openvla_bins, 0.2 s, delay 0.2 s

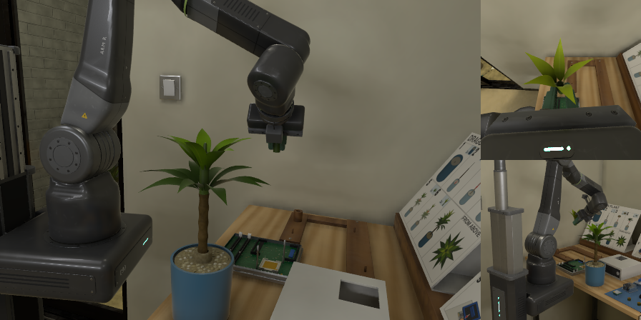R 83 -37 764, 11 47 87, 98 8 -17, 15. Base. Camera 407, 5 -98 -21

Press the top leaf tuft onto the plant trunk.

111 112 97 128 144 132 0 128 128 128
